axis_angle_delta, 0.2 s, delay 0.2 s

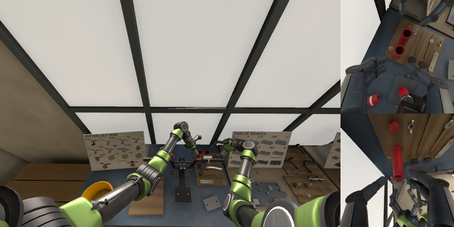R 540 -324 914, 1 71 -71, -100 1 0, 45, tips 0 -32 145, 12 31 146, -12 31 147. L 531 -182 934, 9 -42 -91, -95 -31 5, 45, tips 0 32 146, 12 -30 146, -12 -30 147. Base. Camera 117 -2 1703, 72 1 -69, 1 -100 0

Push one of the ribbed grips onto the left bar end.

right position: 0.0 0.0 0.0; gripper: 4.6; thumb: 0.0 -0.1 0.0; index: 0.0 0.1 0.0; middle: 0.0 0.0 0.0
left position: -0.2 -2.0 -1.2; rotation: -0.17 -0.63 -0.76 5.2; gripper: 4.5; index: 0.0 0.0 0.0; middle: 0.0 0.0 0.0
base: 0.0 0.0 0.0
